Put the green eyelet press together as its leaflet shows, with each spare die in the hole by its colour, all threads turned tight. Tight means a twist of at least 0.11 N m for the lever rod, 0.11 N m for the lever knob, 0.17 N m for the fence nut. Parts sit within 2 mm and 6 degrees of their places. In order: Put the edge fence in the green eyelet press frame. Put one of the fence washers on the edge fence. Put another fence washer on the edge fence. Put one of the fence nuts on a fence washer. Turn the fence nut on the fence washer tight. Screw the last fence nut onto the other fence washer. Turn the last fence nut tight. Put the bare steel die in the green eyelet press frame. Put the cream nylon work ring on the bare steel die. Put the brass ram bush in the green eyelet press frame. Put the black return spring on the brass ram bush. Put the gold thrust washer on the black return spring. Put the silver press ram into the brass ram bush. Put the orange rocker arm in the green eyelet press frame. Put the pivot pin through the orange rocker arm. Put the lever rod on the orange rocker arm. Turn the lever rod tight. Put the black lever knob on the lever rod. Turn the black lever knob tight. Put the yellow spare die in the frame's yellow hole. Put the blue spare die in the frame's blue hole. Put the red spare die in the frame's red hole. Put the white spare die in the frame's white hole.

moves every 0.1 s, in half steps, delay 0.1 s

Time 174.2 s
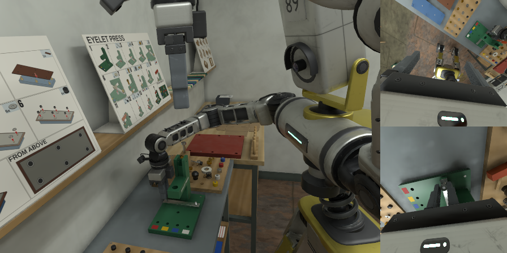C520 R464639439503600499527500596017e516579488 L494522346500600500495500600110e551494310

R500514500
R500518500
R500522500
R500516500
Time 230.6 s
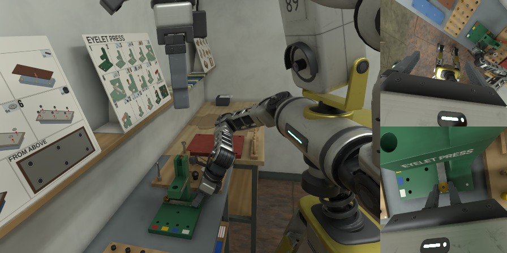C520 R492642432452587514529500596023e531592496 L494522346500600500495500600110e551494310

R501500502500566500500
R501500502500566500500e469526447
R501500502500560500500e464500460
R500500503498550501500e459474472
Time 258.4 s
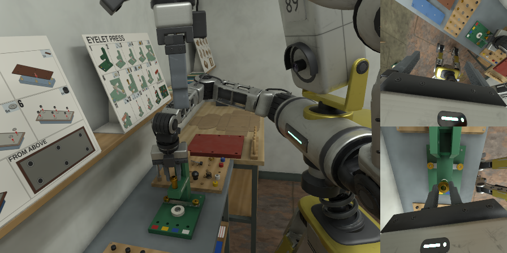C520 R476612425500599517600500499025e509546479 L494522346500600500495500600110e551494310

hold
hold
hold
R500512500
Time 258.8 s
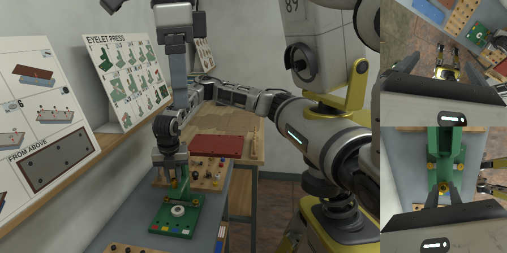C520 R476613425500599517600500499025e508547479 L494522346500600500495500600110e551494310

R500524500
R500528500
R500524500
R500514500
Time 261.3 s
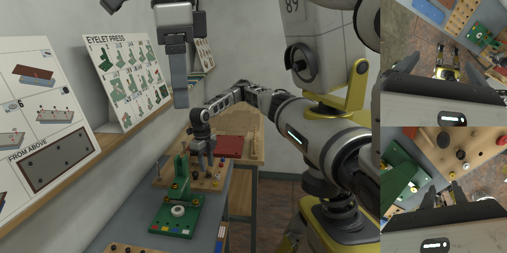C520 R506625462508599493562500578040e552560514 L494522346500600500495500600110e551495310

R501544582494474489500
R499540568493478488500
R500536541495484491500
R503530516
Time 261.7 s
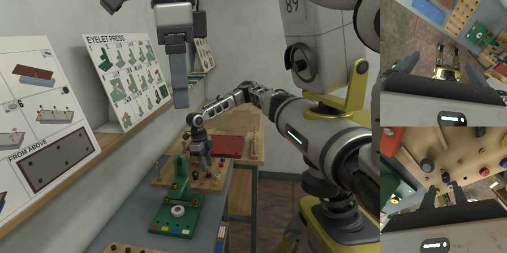C520 R506635478517598490548500588040e559562515 L494522346500600500495500600110e551495310

R503518500500496500500
R502506499
hold
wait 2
R502514499
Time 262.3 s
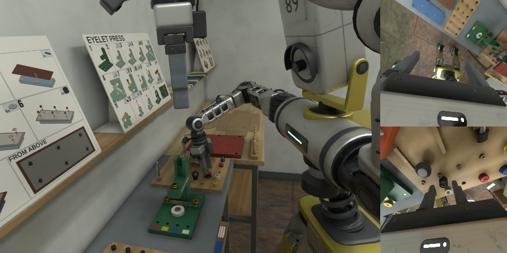C520 R507638479518598490546500589040e558563515 L494522346500600500495500600110e551495310

R505526496
R505528496
R505524496
R504514499
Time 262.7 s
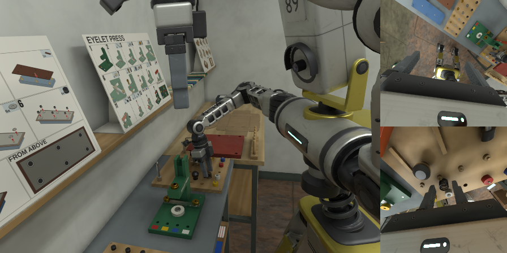C520 R507642479518598490546500589040e557563515 L494522346500600500495500600110e551495310

hold
hold
R500500500500500500460
hold
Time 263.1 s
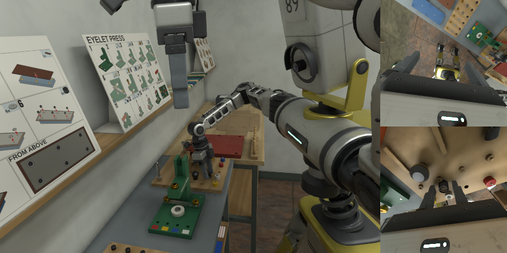C520 R508644478518598490546500589040e557563515 L494522346500600500495500600110e551495310

hold
hold
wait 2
R496478493
R495454481500502500500
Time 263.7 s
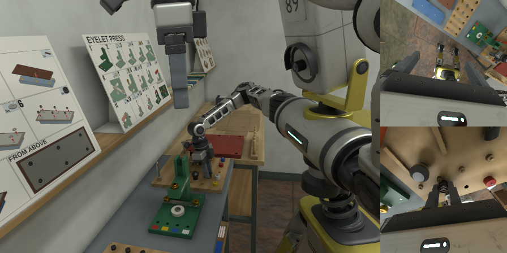C520 R508644478518598490546500589024e557563515 L494522346500600500495500600110e551495310

R491432458500506500500e489488499
R488422435499508498500e473484496
R486420421499506498500e454478489 Le502500499
R485424416500506500500
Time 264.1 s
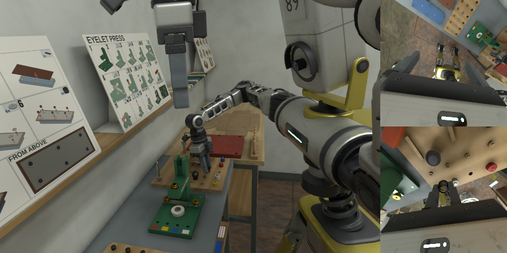C520 R506631470518598490549500587024e555561515 L494522346500600500495500600110e551494310

R480428413500506500500
R474436410500506500500
R466444409
R455452408
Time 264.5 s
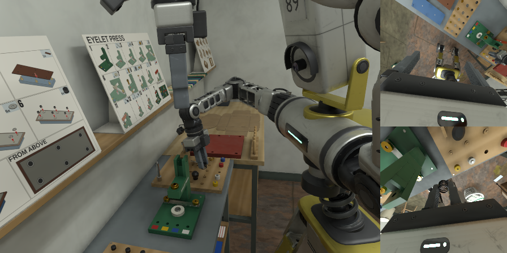C520 R502616451517598490553500585024e541556510 L494522346500600500495500600110e551494310

R442466411
R428480417e416472430
R418496433500496500500
R418508451498494501500
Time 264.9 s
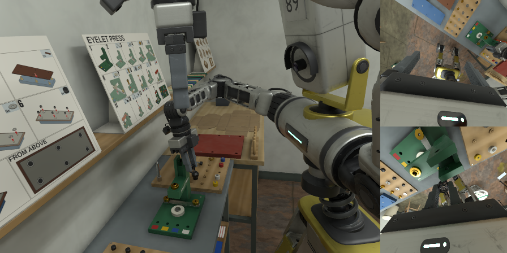C520 R490608433518598489553499585024e522550497 L494522346500600500495500600110e551494310

R440518472498496501500
R467522488
R486516499
hold
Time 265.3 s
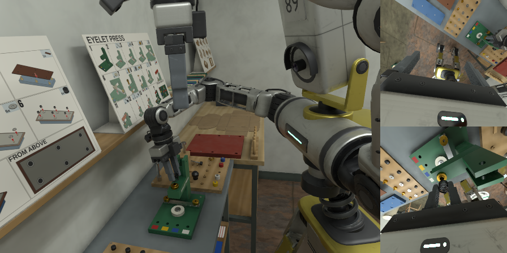C520 R477611425518598490551500586024e512550486 L494522346500600500495500600110e551494310

hold
hold
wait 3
R500506500
R498514501
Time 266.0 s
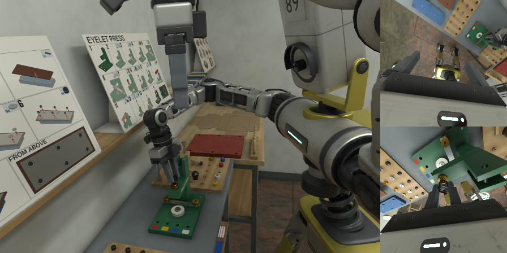C520 R476612425518598490551500586024e512551486 L494522346500600500495500600110e551494310

R498518501
R500516500
R500510500
hold
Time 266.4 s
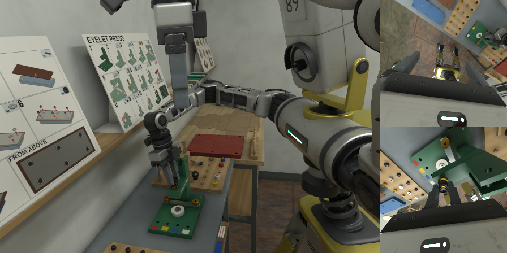C520 R476614425518598489551500586024e512552486 L494522346500600500495500600110e551494310

hold
R500506500
R498502501
R499502498
hold
R502502499
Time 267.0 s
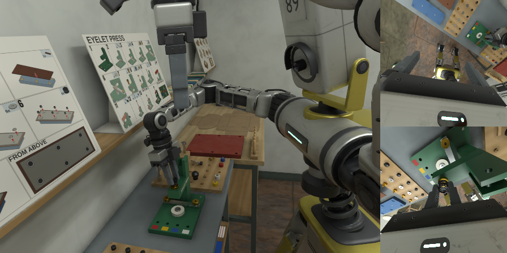C520 R476614425518598490551500586024e512552486 L494522346500600500495500600110e551494310

hold
R503502500
hold
R501500502
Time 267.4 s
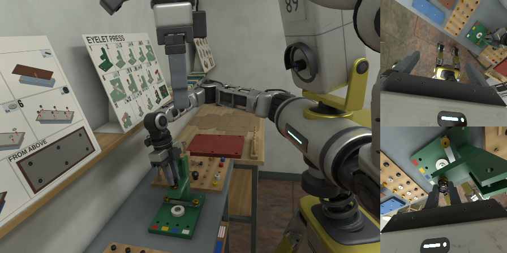C520 R476614425518598490551500586024e512552486 L494522346500600500495500600110e551494310

R500500503
hold
R498500501
R497500500
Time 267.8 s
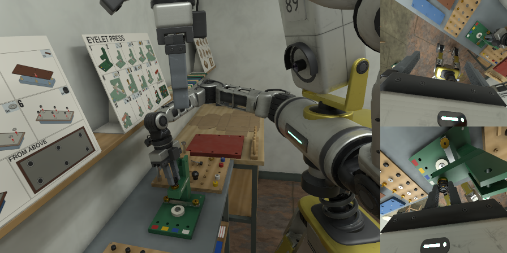C520 R476614425518598490551500586024e512552486 L494522346500600500495500600110e551494310

hold
R499502498
R502504499
hold
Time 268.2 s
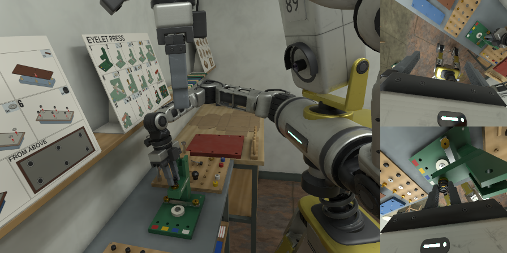C520 R476615425518598490551500586024e512552486 L494522346500600500495500600110e551494310

R500502500
hold
hold
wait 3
R500500500500500500511
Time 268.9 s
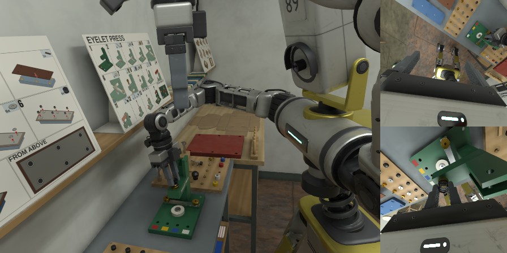C520 R476615425518598490551500586024e512552486 L494522346500600500495500600110e551494310

hold
hold
hold
R500488503
R498464507
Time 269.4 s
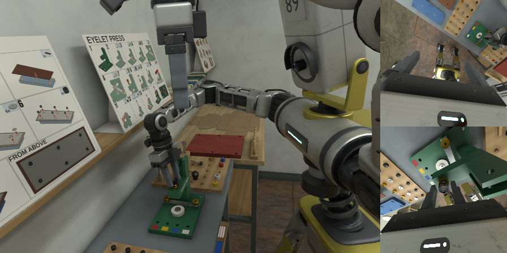C520 R476615425518598490551500586035e512552486 L494522346500600500495500600110e551494310

R503440519501500504500
R518426537505500509500e533462530
R530428558507500512503
R540444576507500512500
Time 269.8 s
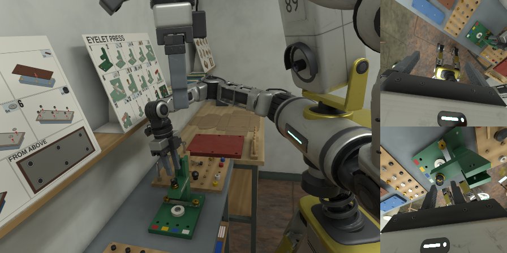C520 R477604429515599491551500586035e516548490 L494522346500600500495500600110e551494310

R543468589508500509500
R542490598506500508500
R539508600506500508504
R538522599505500506500
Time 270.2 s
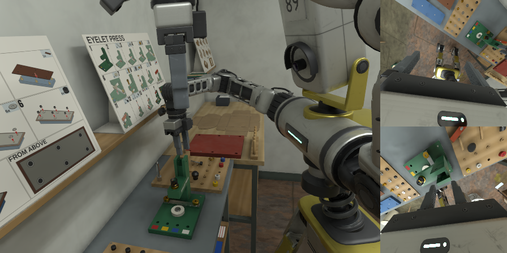C520 R486596448506600496551500586038e531547503 L494522346500600500495500600110e551494310

R535534596504500505500
R534542594503502503500
R534548591
R533550590501500502500
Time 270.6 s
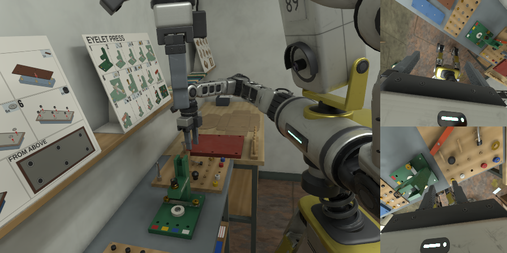C520 R494602468502600498551500586042e550555513 L494522346500600500495500600110e551494310

R531554588503500503504
R530556587
R532558585
R532558585e560524497
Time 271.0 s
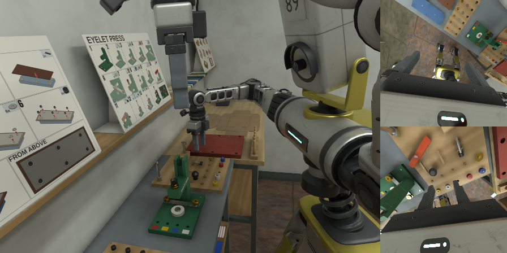C520 R501614487500600499551501586046e567562516 L494522346500600500495500600110e551494310

R533560584e554526497
R531560581
R534560578
R532554573503502500500
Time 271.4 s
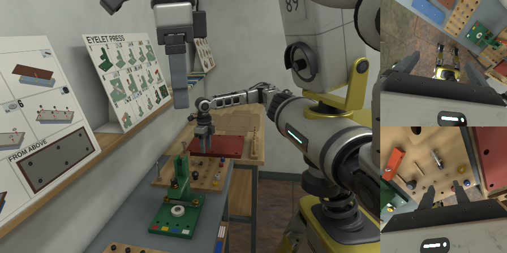C520 R508627505501600499551501586046e578567516 L494522346500600500495500600110e551494310

R526548554
R514540530
R506528511
hold
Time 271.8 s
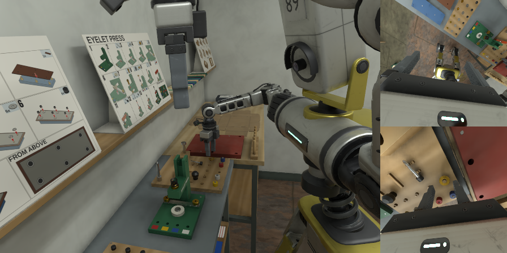C520 R513637517501600500552500585046e583567515 L494522346500600500495500600110e551494310

hold
hold
hold
hold
R500514500
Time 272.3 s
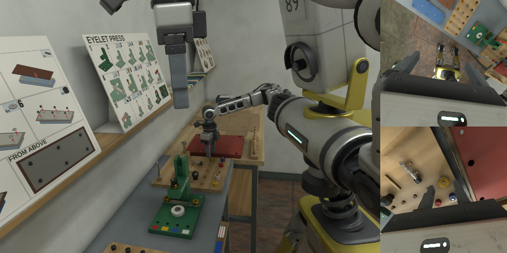C520 R513639517500600500552500585046e583567515 L494522346500600500495500600110e551494310

R500526500
R500530500
R500522500
R500512500
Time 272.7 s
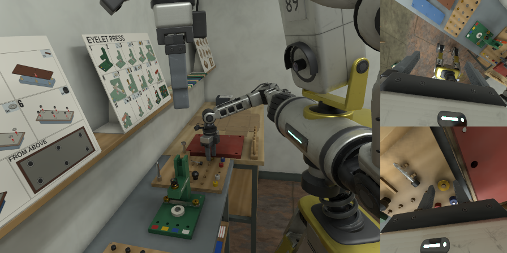C520 R513644517501600500552500585046e582566516 L494522346500600500495500600110e551494310

hold
hold
R500500500500500500460
R500500500500500500460
R500500500500500500460
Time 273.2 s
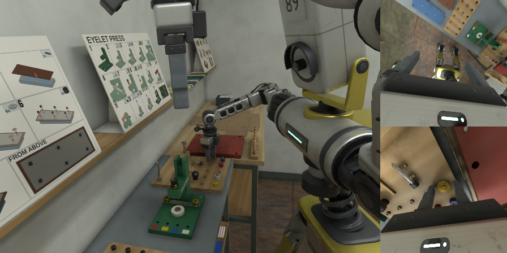C520 R513645517501600500552500585041e581566516 L494522346500600500495500600110e551494310

hold
hold
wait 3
R496486493
R493472482
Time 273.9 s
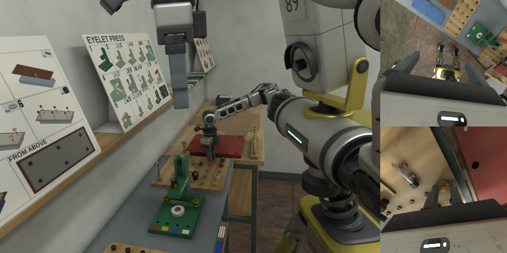C520 R513645517501600500552500585027e581566516 L494522346500600500495500600110e551494310

R485462450
R479460424499498498500e483504501
R476458405
R477458400
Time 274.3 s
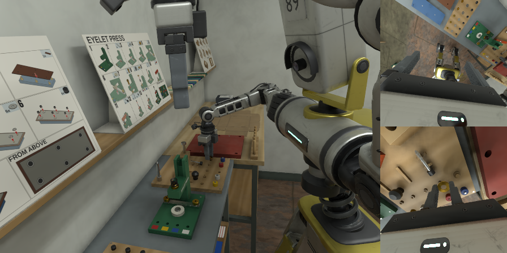C520 R509636505501600500551500586027e580567516 L494522346500600500495500600110e551494310

R480460397
R480460397
R481460399498498501500
R480460397
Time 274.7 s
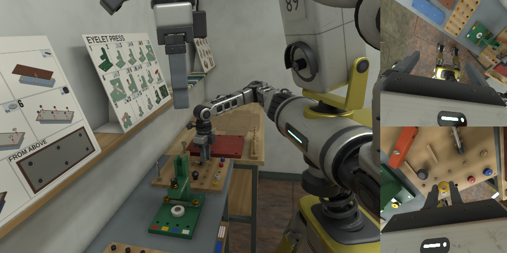C520 R505628483501600500551499586027e570564516 L494522346500600500495500600110e551494310

R480462397
R477464397
R474464397501498502500
R473464398e400458461
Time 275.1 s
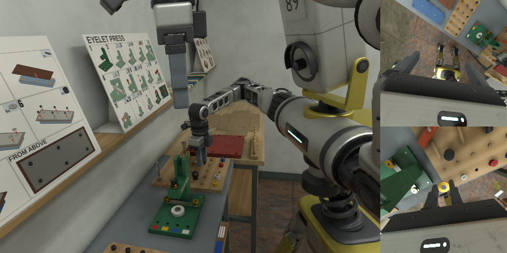C520 R500619461500600500550500586027e552558514 L494522346500600500495500600110e551494310

R467464400e402456451
R458466402498500501500e405456439
R448470406e410464432
R440472415
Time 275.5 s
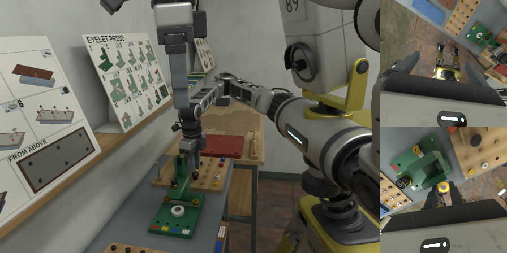C520 R493612440499600501550499587027e531549503 L494522346500600500495500600110e551494310

R431478430
R428486448497502500500
R446498469
R471510490
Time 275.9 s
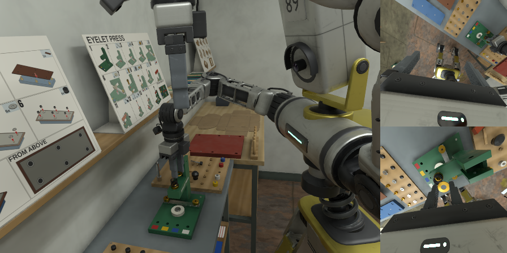C520 R478608426500600500551500586027e516545489 L494522346500600500495500600110e551494310

R489510499
R496504501500500500500
hold
R501500502
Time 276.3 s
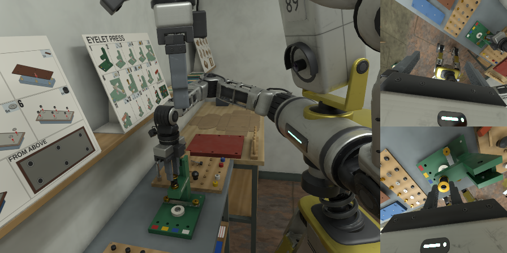C520 R476609425500600500551500586027e513546486 L494522346500600500495500600110e551494310

hold
hold
hold
R500508500
R501516502501500502500
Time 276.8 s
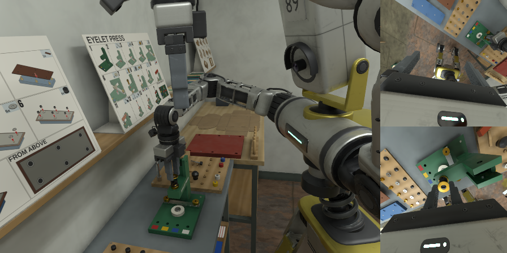C520 R476609425500600500551500586027e513546487 L494522346500600500495500600110e551494310

R503516500
R500510500
hold
hold
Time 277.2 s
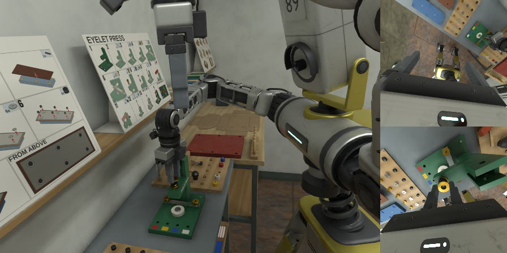C520 R476612425499600500551500586027e513547487 L494522346500600500495500600110e551494310

hold
hold
R498502501
hold
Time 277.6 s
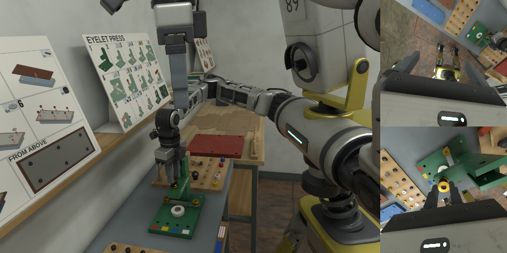C520 R476612425499600500550500586027e513547487 L494522346500600500495500600110e551494310

R499502498
R502502499
hold
R503502500
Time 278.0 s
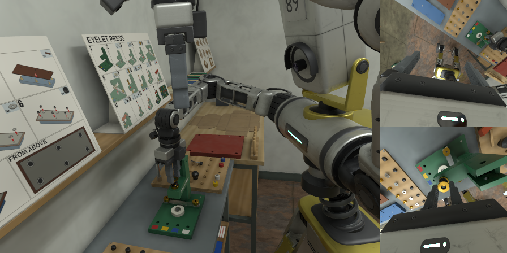C520 R476612425499600500551500586027e513547486 L494522346500600500495500600110e551494310

hold
R503502503
R500502503
hold
